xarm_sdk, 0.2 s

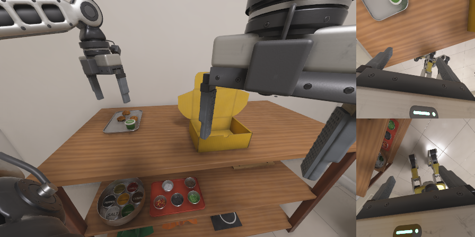R 274 54 232, 0 0 -100, 0 -100 0, 110. L 306 452 217, 6 -4 -100, 20 -98 5, 110. Base. Head 36 27. Camera 114 53 335, 73 52 -45, 58 -81 0
right.set_servo_cartesian([274.2, 54.0, 231.8, -179.9, 0.0, 0.0])
right.set_gripper_position(850)
left.set_servo_cartesian([305.7, 451.8, 216.9, 177.3, -2.8, 11.6])
left.set_gripper_position(850)
base.move(0.0, 0.0, 0.0)
head.move(35.7, 26.7)

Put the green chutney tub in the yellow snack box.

right.set_servo_cartesian([274.2, 54.1, 231.6, -180.0, 0.0, 0.0])
left.set_servo_cartesian([297.4, 477.1, 209.7, 174.6, -3.4, 20.6])
